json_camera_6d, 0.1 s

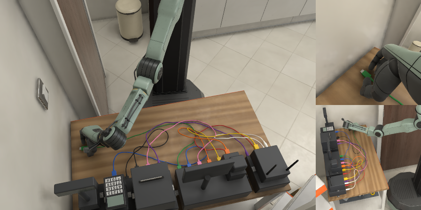R -326 193 1187, -39 67 63, -48 -73 48, 14, tips 22 33 129, 23 80 130, 8 52 90, -14 48 79. Base. Camera 1108, -2 -55 -84
{"arm": {"position": [-0.326, 0.193, 1.187], "rotation": [-0.786, 0.115, -0.608, -0.481, -0.732, 0.482], "gripper": 0.014, "thumb": [0.022, 0.033, 0.129], "index": [0.023, 0.080, 0.130], "middle": [0.008, 0.052, 0.090], "ring": [-0.014, 0.048, 0.079]}, "base": [0.000, 0.000, 0.000]}

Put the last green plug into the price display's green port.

{"arm": {"position": [-0.327, 0.200, 1.199], "rotation": [-0.800, 0.093, -0.592, -0.450, -0.746, 0.491], "gripper": 0.014, "thumb": [0.022, 0.033, 0.129], "index": [0.023, 0.080, 0.130], "middle": [0.008, 0.052, 0.090], "ring": [-0.014, 0.048, 0.079]}, "base": [0.000, 0.000, 0.000]}
